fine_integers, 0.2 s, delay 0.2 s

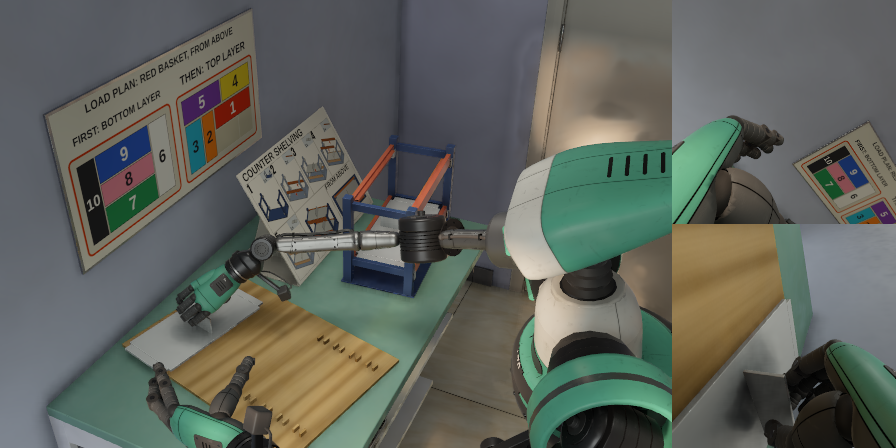R 760 -337 843, 61 -29 -74, 43 90 -1, 17, tips 15 31 124, 21 64 125, 4 62 125, -12 64 121, -28 64 109. L 572 186 1191, 17 -98 5, -98 -17 6, 96, tips 15 12 123, 21 -106 124, 4 -106 125, -13 -107 122, -28 -104 102. Base. Camera 314 899 1886, 9 -84 -54, -99 -10 -2
75959,-33704,84322,5261,23551,-2106,1695,1502,3103,12417,2128,6375,12498,420,6221,12516,-1208,6363,12128,-2770,6430,10905,57240,18595,119118,13192,-10451,13109,9600,1508,1197,12310,2111,-10564,12424,399,-10618,12530,-1256,-10690,12154,-2810,-10438,10221,0,0,0

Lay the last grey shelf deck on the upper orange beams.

75987,-33710,83585,5260,23545,-2110,580,1508,3677,12418,2128,5806,12500,421,5446,12518,-1208,5748,12129,-2777,5642,10907,57242,18599,119115,13190,-10453,13110,9600,1506,1196,12310,2112,-10563,12425,399,-10616,12531,-1257,-10692,12153,-2811,-10437,10222,12,12,1
